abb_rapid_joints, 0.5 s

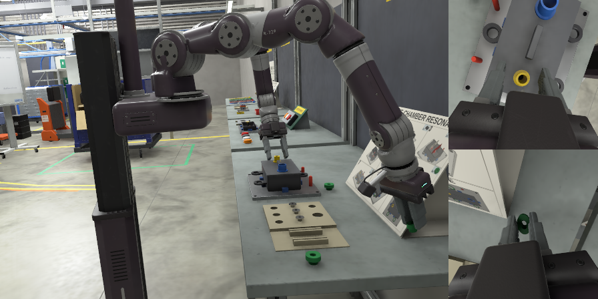R joints 35 81 -8 81 -127 -20 82, 524 -444 63, 35 8 -93, 23 -97 0, 20. L joints 10 61 11 100 -114 -35 14, 422 135 98, -3 -53 -84, -100 4 1, 53. Torso joints 887. Base. Camera -23 -1097 410, 19 96 -21, 98 -21 -7
T_ROB_R: MoveAbsJ [35.4,80.8,-8.3,80.9,-126.8,-19.8,81.8], vmax, fine, tool0;
T_ROB_R: g_MoveTo 20.0;
T_ROB_L: MoveAbsJ [10.3,61.5,10.8,100.1,-113.9,-34.8,13.5], vmax, fine, tool0;
T_ROB_L: g_MoveTo 53.1;
Set_torso [886.6];
Set_base [0.0,0.0,0.0];

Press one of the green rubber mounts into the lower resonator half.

T_ROB_R: MoveAbsJ [29.5,55.2,11.1,103.3,-78.1,-15.9,31.6], vmax, fine, tool0;
T_ROB_R: g_MoveTo 13.2;
T_ROB_L: MoveAbsJ [10.2,63.9,11.2,97.8,-112.9,-34.5,12.6], vmax, fine, tool0;
